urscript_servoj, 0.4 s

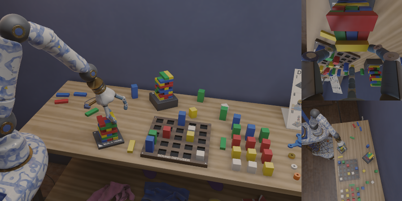R joints 26 18 -14 123 -11 16 -34, 406 -316 131, 23 -35 -91, 97 12 20, 82, tips 0 -50 147, 44 26 147, -39 23 147. Torso joints 525. Base. Camera -642 -711 915, 82 18 -54, 22 -98 0
servoj([0.4595, 0.3109, -0.2418, 2.1550, -0.1890, 0.2761, -0.5890])
rq_move(107)
set_thumb([0.000, -0.050, 0.147])
set_index([0.044, 0.026, 0.147])
set_middle([-0.039, 0.023, 0.147])
set_torso([0.525])
set_base([0.000, 0.000, 0.0000])

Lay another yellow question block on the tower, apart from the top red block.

servoj([0.4584, 0.3273, -0.2436, 2.1610, -0.1899, 0.2535, -0.5849])
rq_move(98)
set_thumb([0.000, -0.053, 0.147])
set_index([0.047, 0.028, 0.147])
set_middle([-0.042, 0.025, 0.147])
